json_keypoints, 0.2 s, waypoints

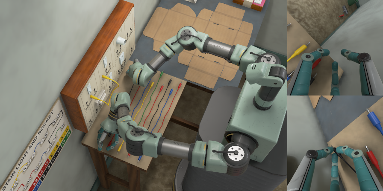R 648 -199 41, 44 -57 -70, -21 69 -69, 9, tips 0 -14 147, 12 5 145, -9 4 144. L 593 261 50, 8 73 -68, 6 68 73, 36, tips 0 26 147, 22 -13 147, -22 -13 146. Base. Camera 155 766 1660, 20 -45 -87, -91 -41 0
{"right": {"points": [595.4, -131.3, 125.0, 650.9, -209.3, 51.3, 644.8, -189.5, 31.3], "thumb": [0.0, -13.8, 146.7], "index": [12.0, 4.9, 145.4], "middle": [-9.4, 4.4, 144.2]}, "left": {"points": [583.9, 174.2, 132.0, 594.9, 280.4, 70.5, 591.4, 242.4, 29.7], "thumb": [0.0, 26.0, 147.1], "index": [22.1, -13.0, 146.8], "middle": [-22.5, -13.1, 146.3]}, "base": [0.0, 0.0, 0.000]}

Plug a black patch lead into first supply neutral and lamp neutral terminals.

{"right": {"points": [585.0, -138.4, 130.2, 656.3, -199.2, 54.5, 651.0, -185.4, 41.1], "thumb": [0.0, -13.7, 146.7], "index": [5.7, 4.9, 143.1], "middle": [-2.5, 3.6, 141.0]}, "left": {"points": [584.2, 142.0, 129.0, 594.7, 248.5, 67.9, 590.9, 210.6, 26.9], "thumb": [0.0, 26.1, 147.1], "index": [22.2, -13.0, 146.7], "middle": [-22.5, -13.0, 146.8]}, "base": [0.2, 0.0, 0.000]}
